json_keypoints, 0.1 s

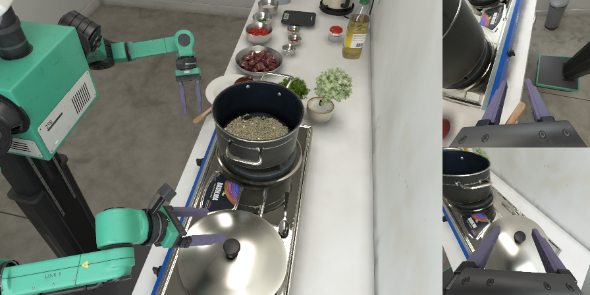R 525 -159 270, 61 54 -59, 71 -70 9, 70. L 315 328 149, 23 -55 -80, -96 -26 -10, 40. Camera 678 -569 988, -19 65 -73, 97 25 -3
{"right": {"points": [451.9, -223.4, 340.7, 492.7, -127.2, 266.5, 556.4, -190.4, 274.2]}, "left": {"points": [287.4, 394.1, 245.2, 286.4, 320.6, 145.8, 343.5, 336.1, 151.5]}}

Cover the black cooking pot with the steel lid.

{"right": {"points": [455.6, -228.9, 302.1, 506.4, -134.9, 231.4, 561.4, -206.1, 233.6]}, "left": {"points": [286.5, 379.0, 252.3, 288.1, 300.4, 156.9, 343.5, 322.0, 158.6]}}
